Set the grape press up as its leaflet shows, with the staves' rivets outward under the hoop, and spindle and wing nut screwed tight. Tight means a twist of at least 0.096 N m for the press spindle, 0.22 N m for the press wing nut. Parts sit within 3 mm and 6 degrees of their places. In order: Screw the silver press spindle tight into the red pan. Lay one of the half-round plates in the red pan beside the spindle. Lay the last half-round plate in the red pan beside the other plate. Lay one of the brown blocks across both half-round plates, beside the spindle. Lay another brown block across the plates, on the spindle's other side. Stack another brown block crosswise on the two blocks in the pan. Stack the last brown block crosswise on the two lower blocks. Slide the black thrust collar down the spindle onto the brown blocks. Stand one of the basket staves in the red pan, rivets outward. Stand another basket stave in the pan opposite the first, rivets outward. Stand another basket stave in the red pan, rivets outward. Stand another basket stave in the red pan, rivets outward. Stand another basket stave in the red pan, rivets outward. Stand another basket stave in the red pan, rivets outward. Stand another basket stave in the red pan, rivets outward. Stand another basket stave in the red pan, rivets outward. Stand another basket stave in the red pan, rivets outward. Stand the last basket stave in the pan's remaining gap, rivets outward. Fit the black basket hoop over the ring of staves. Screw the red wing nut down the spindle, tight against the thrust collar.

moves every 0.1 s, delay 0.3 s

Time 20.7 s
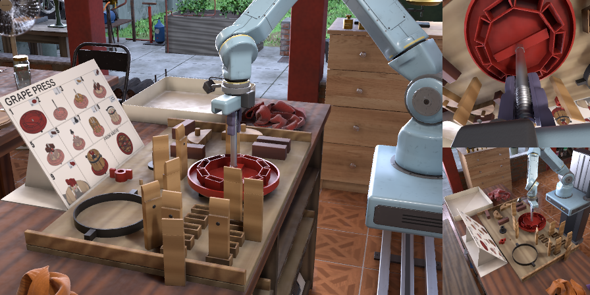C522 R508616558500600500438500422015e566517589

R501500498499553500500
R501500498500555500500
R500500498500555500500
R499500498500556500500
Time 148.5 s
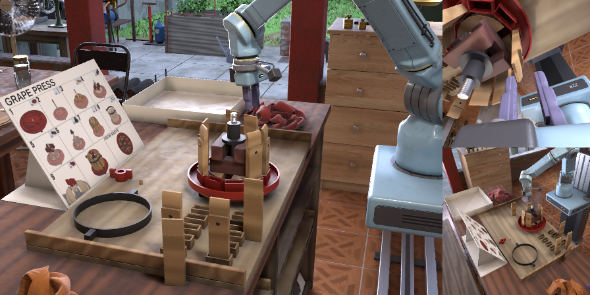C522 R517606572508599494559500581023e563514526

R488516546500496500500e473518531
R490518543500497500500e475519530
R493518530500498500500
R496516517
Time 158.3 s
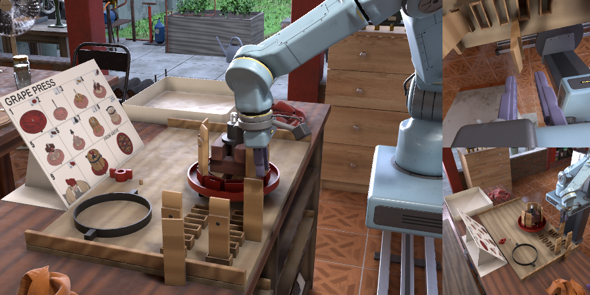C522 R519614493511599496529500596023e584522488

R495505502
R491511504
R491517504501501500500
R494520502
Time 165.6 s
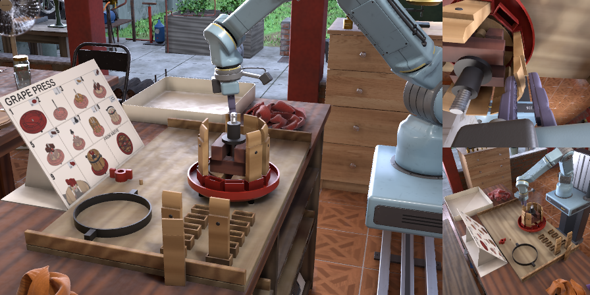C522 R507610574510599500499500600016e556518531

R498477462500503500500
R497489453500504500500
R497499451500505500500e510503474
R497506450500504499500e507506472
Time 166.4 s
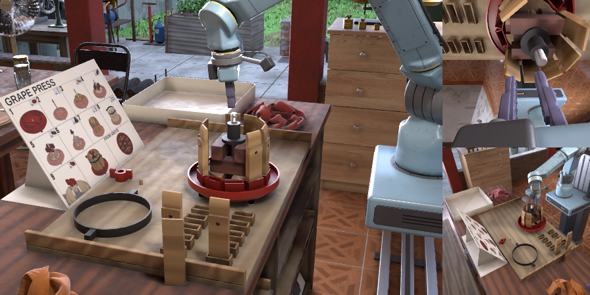C522 R505596544510599500508500600023e569513517

R497510450500505500500e505511475
R498510449500504500500e505513475
R498510450500504500500e505514476
R498510450499504500500e504516476
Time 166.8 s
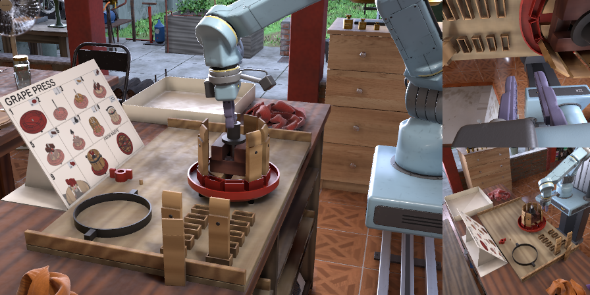C522 R504600521510599498515500599023e572517506

R497509450499504500500
R497509450500505500500
R498510450500505500500
R498511452500504501500
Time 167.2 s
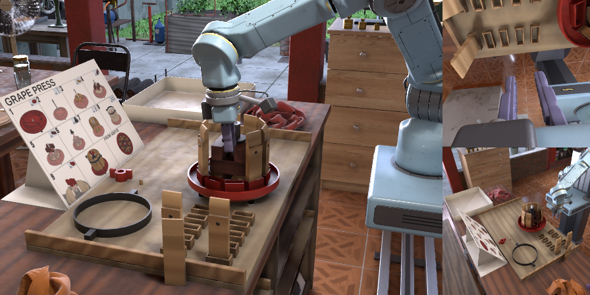C522 R504604502510599498521500598023e574523495

R498512455499503501500e501521480
R498513468499502500500
R499514482500502500500
R499509493
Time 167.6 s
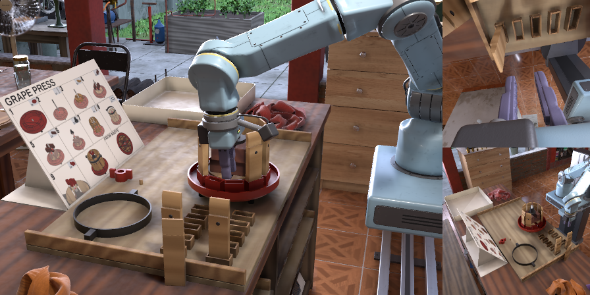C522 R502609477509600498528500596023e575531485

hold
hold
hold
R496505502
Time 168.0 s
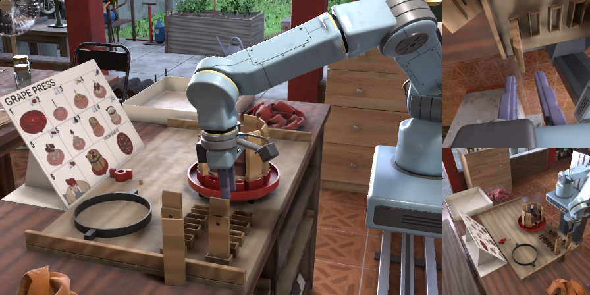C522 R502614470509600497530500595023e574538480

R492511504499500500500
R491517504
R494519503
R497517501
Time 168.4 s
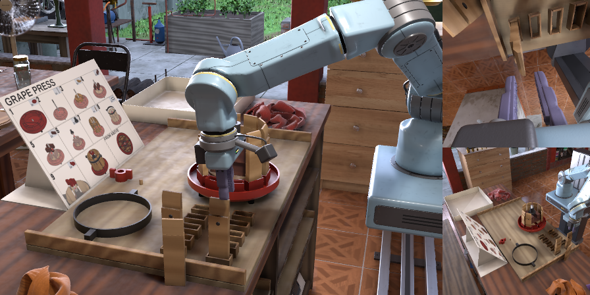C522 R501615470509600497530500595023e574538481

R499513501
R500507501
R500502502
hold
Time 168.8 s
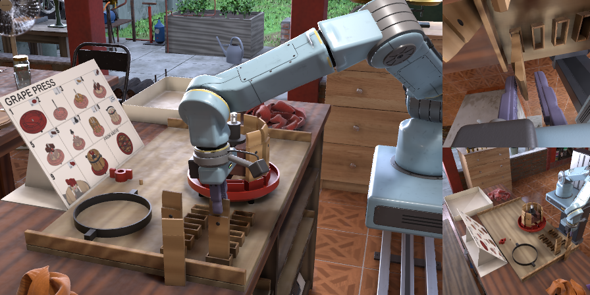C522 R498622471510599496530501595023e570543480

hold
R500500500500500499477
hold
R500500500
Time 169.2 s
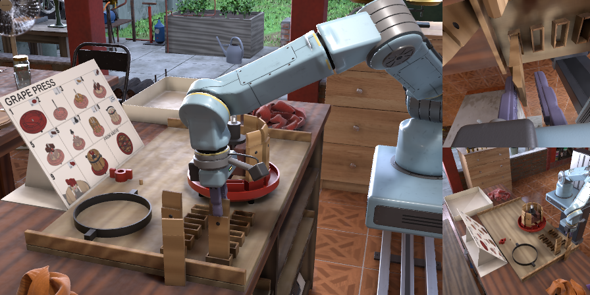C522 R498624472509599496530501595023e569543480

hold
hold
hold
hold
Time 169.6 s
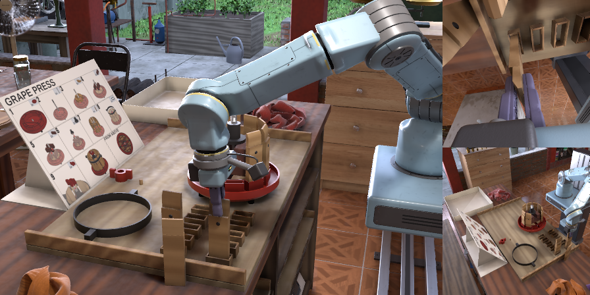C522 R498624472510599496530500595008e569543480

hold
R500489500
R500478502e506491502
R502474510500499501500e507484506
R503477520500497500500e505480511
R505482534500495500500
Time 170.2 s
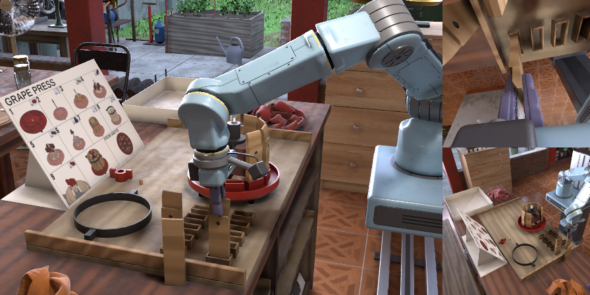C522 R498622472510599496530500595008e569542481

R506489545500494500500
R507493550500493500500
R507493552500493500500
R508492551501493500500e499482521
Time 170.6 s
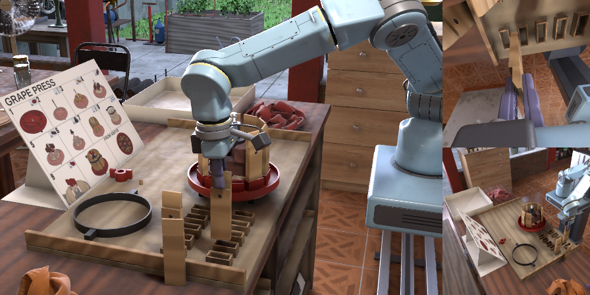C522 R500612481510599496526501597008e572534485

R508492552501493499500e499484521
R507493551500493499500e497485523
R506493551500493500500
R507494549501493500500
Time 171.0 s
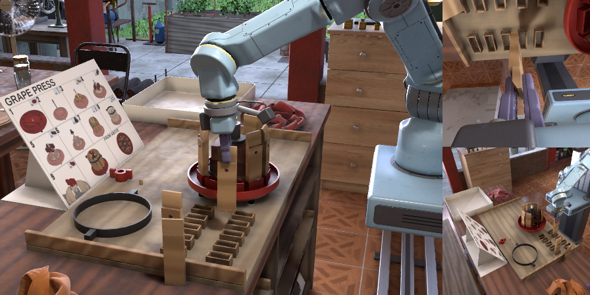C522 R503609504510599497516501599008e572524495

R507497545501493500500
R504503533500495500500
R502507521500497500500
R501506509
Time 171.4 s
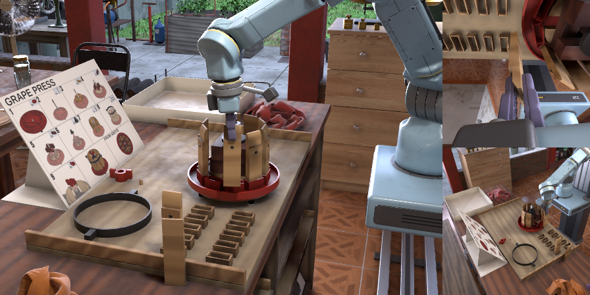C522 R506606526511599499505501600008e570517506

hold
hold
R500500500
R500501500
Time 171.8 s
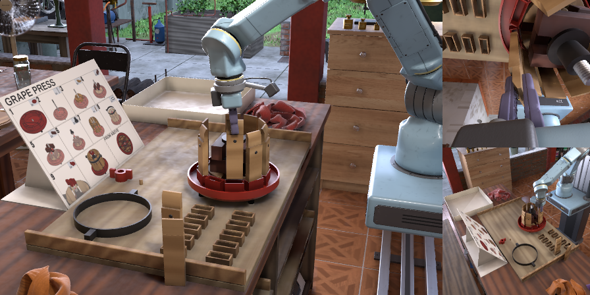C522 R507608537511599499499501600008e568516512

R500505500
R499510500
R499513500500500501500e495508494
R500514500e495508494
R500513499
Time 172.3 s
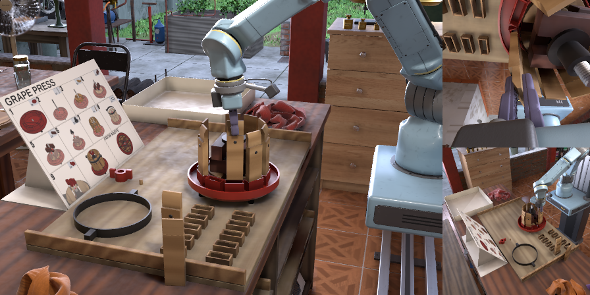C522 R508609537511599500499501600008e567517511

R500511500
R500506500
hold
hold
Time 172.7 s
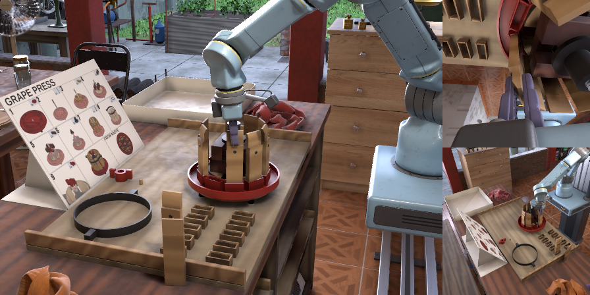C522 R507615537510599499499501600008e565520510

R500501500500500500510
R500501500500500500508
hold
hold
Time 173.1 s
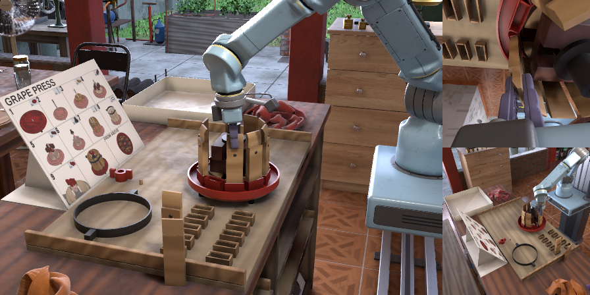C522 R507616537510599500499501600008e564520509

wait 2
R500497500
R500494499
R500492499
R500490499
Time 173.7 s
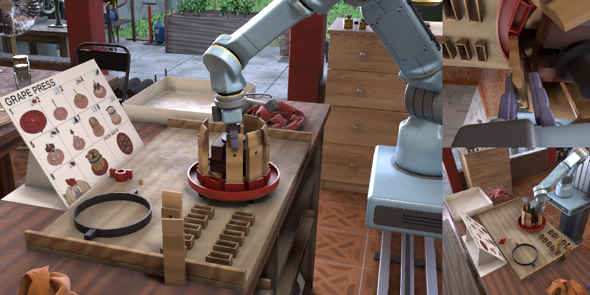C522 R507617537510599500499501600016e564520509

R500486499
R499482498500501500507
R496477492
R491474483500503500500
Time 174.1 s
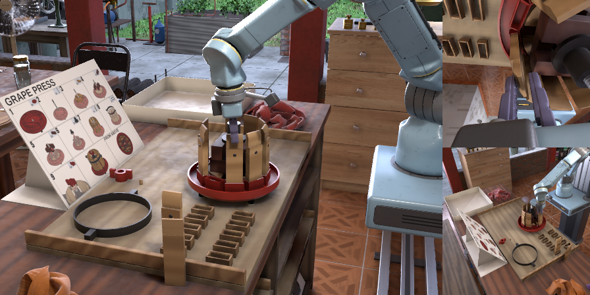C522 R507613536510600500499501600016e566519510

R485484469500505500500
R480496458500506500500e495516479
R478505452500507499500e490523475
R478508453500507499500e489525477
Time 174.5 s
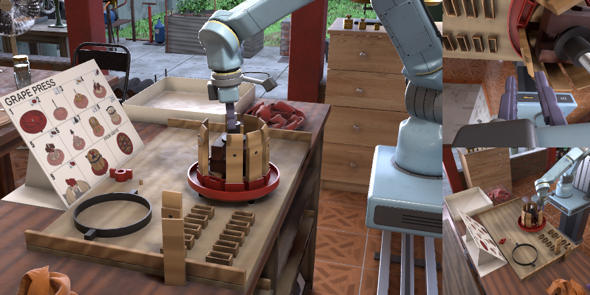C522 R505602531510600499503500600023e570516510

R477509453500507500500
R477509452500508500500
R477509452499508500500
R477509454499507501500
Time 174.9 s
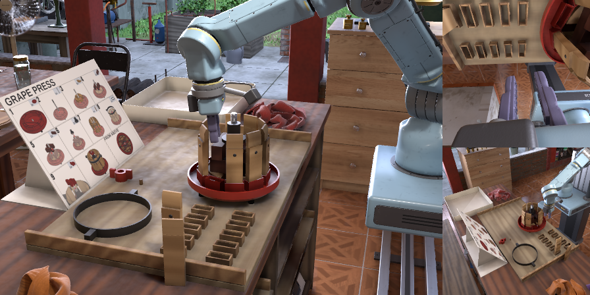C522 R495604511511599499513500599023e566524501

R478510454499507501500e485533485
R480511458500506500500
R485514470500505500500
R490514482
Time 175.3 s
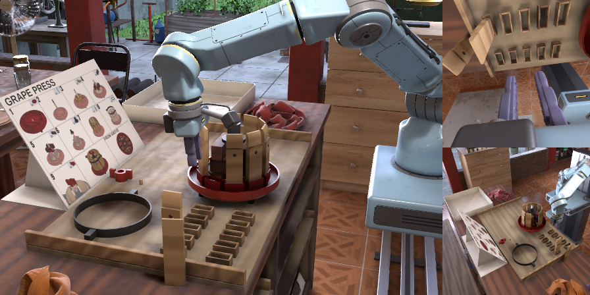C522 R485608489510599498525500597023e560537493

R496508493
hold
hold
R500500500
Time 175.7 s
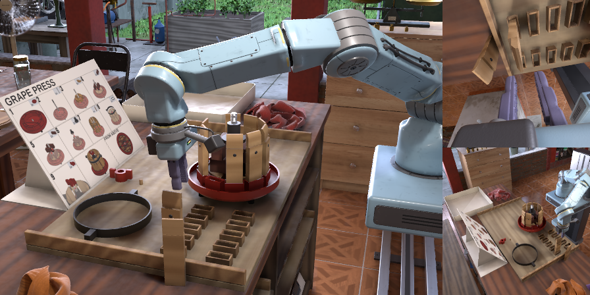C522 R480613478510599497530499595023e554549490

R499501500
R495506501500501500500
R492511503
R492517503
R494519502
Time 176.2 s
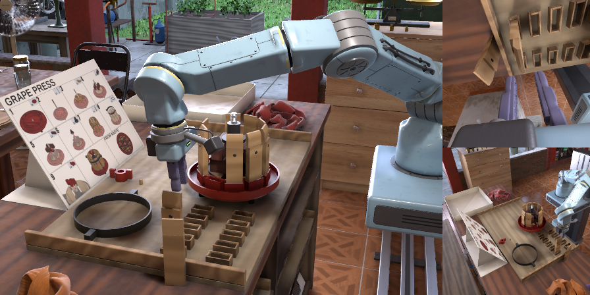C522 R479614477510599497530500595023e554550490

R496517502
R498512501
R501507501
R501503502
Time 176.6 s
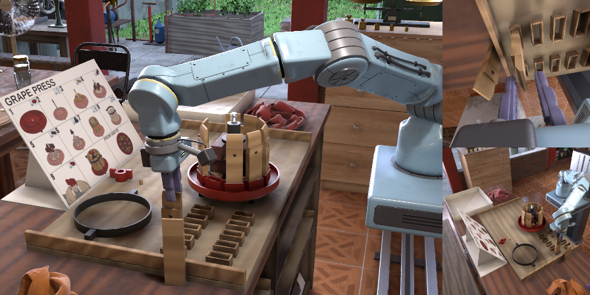C522 R476620478510599497531500595023e551555491

hold
hold
R500500500499500500477
hold
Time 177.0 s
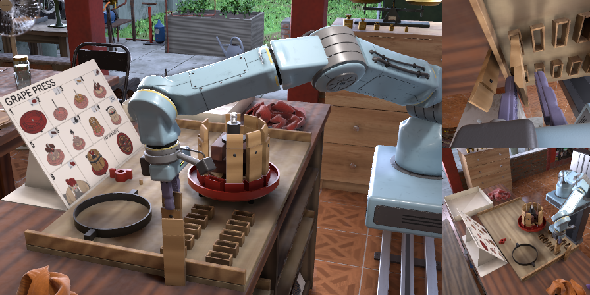C522 R476624479510599497531500595023e550556490

R500499500500500500500
hold
hold
hold
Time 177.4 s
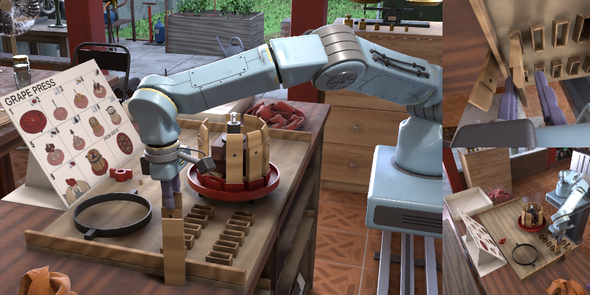C522 R476624479510599496531501595023e550556491

hold
hold
hold
hold
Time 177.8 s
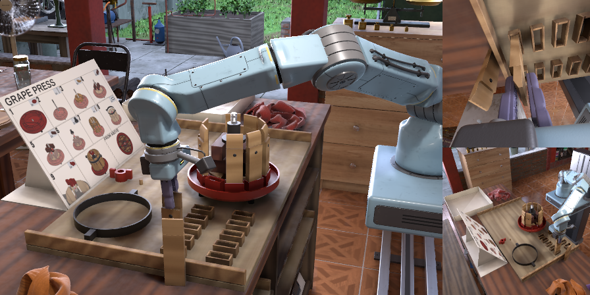C522 R476624479510599496531501595009e550556491

R500490500
R501479501
R503474509500501500500
R506475519500503500500e508480504
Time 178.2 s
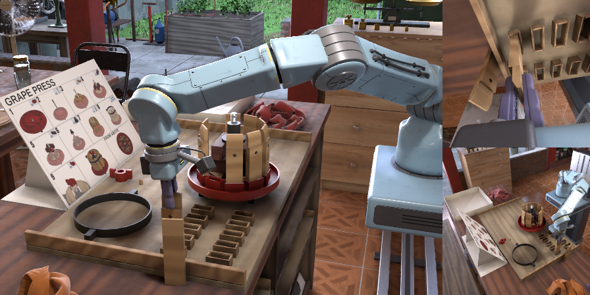C522 R476624479510599496531500595008e550556491

R510482533500505500500e511476504
R514488544500506500500e512473507
R516492549500507500500e511474509
R516493549500507499500
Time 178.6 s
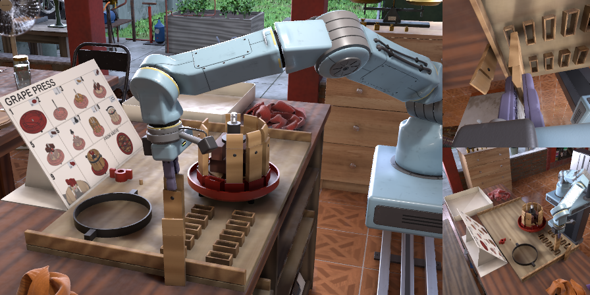C522 R477614483510599496533501594008e552549492

R516492548501507499500
R516492549501507500500
R516493549500507500500e505482514
R515493548500507500500
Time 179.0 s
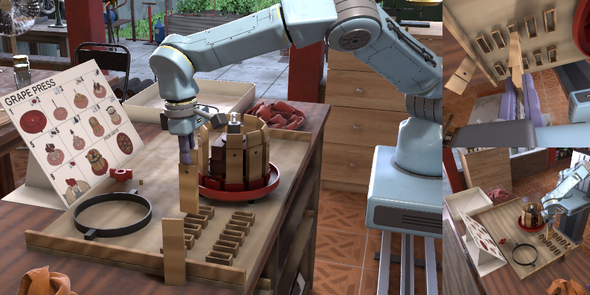C522 R483610501509599495541501591008e557538496

R514495546500507500500
R514497544501507499500
R511502532501505499500
R506507519500503500500
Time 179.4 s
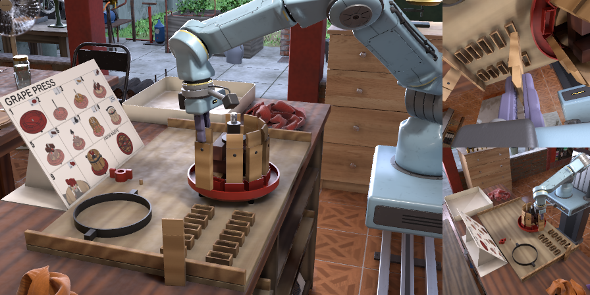C522 R490607523509599494551501586008e559529503

R503506508
hold
hold
hold
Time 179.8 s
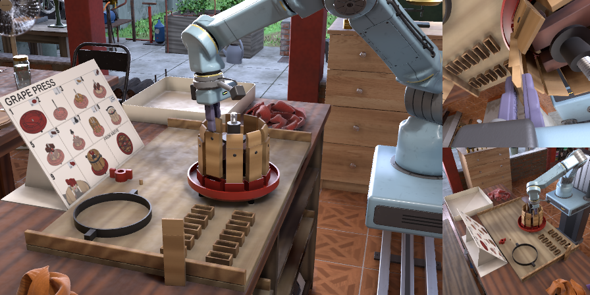C522 R495608539508599493559501581008e559526509

hold
R499505500e497505496
R499511500501499500500
R499514500
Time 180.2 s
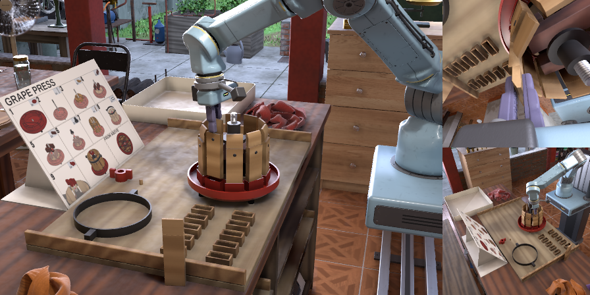C522 R496608540508599493559501581008e558526509

R500514501
R500513501
R500511500
R500506500
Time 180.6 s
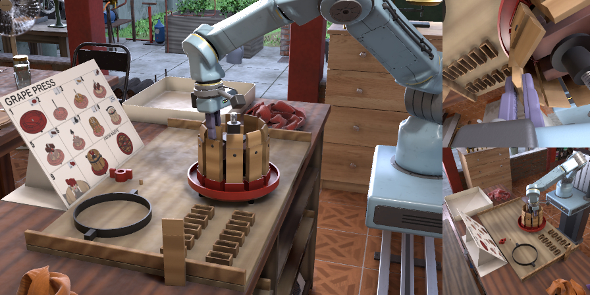C522 R495613540508599494558500581008e557528507

hold
hold
R500501500500500500510
R500501500500500500508
hold
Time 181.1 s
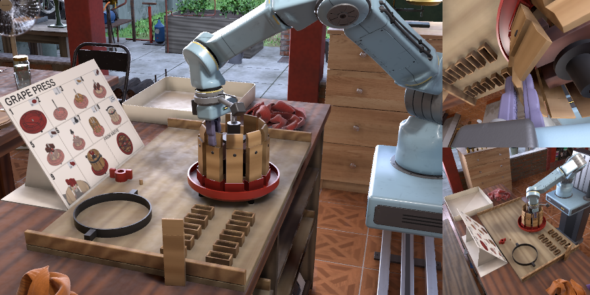C522 R495616540508599494558500581008e555530507

hold
hold
hold
R500497499
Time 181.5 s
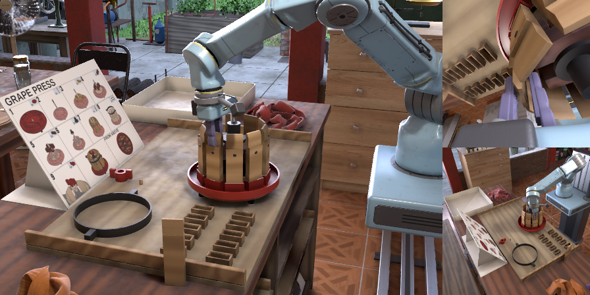C522 R495617540508599494558500581016e555530507

R499493499
R499491499
R500489500
R500483500
R500478497500499500507
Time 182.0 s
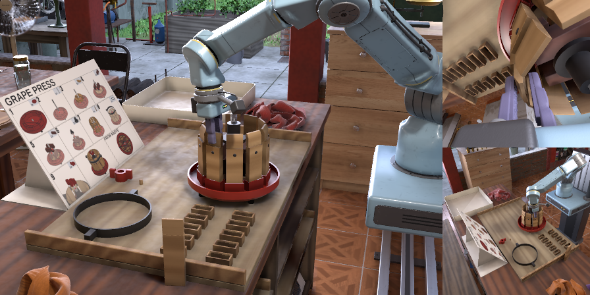C522 R495615540508599494558500581016e556530507

R498477486500497500500e510493497
R495480474500495500500e510496491
R493490461500492500500e508502486
R492501452500491500500
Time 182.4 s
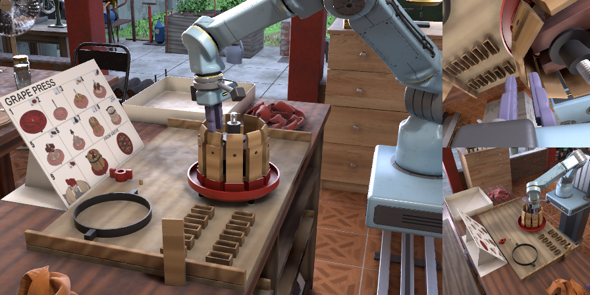C522 R495607539508599494557500582019e558526508

R491509448500490500500
R491511447500489500500
R492512448500490500500e499518480
R492512447499490500500e498520480
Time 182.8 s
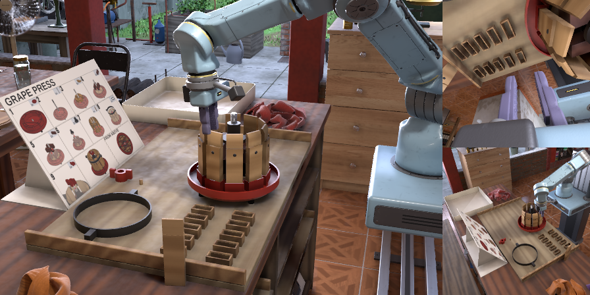C522 R492604521509599495547500588023e562527503

R491512447499489500500
R491511449500490500500
R491511449500490500500
R492511449500490500500
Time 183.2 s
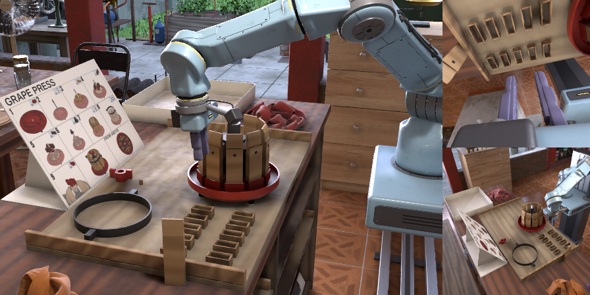C522 R489608500510599497534500594023e562534494

R492512449499490500500
R492511453499491501500e489531490
R493509464500493501500e490528493
R496508475500495500500e492521497
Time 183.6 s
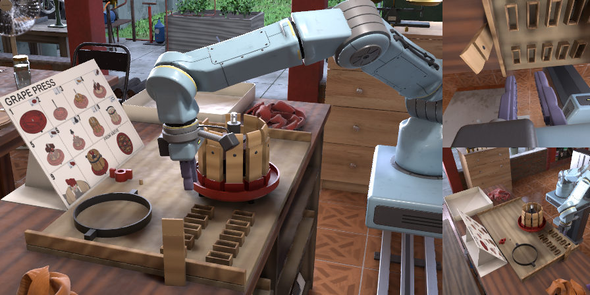C522 R485614474511599499517499599023e559545489

R498504489
R499501497499499500500
hold
hold
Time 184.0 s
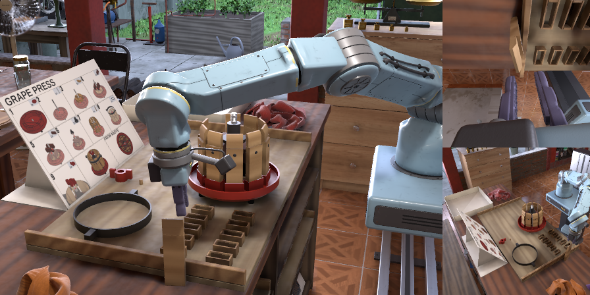C522 R482617460510599500507499600023e554557486

R495505500
R490511501
R490518502500501500500
R493520501
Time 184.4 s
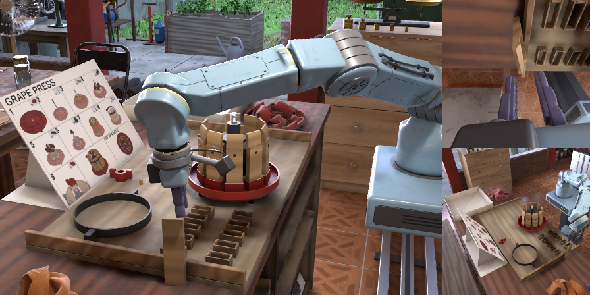C522 R482617460510599499506500600023e554557486

R496516500
R498513501
R500506501
R501502502
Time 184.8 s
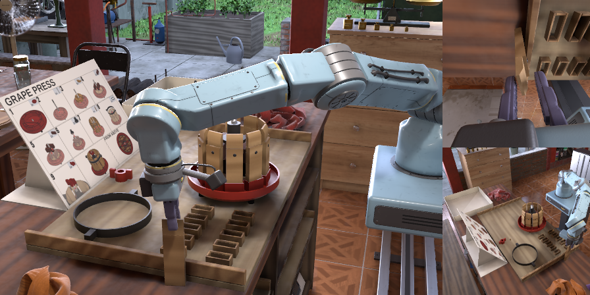C522 R478625460510599499507500600023e550564487

hold
hold
hold
R500500500500500500477
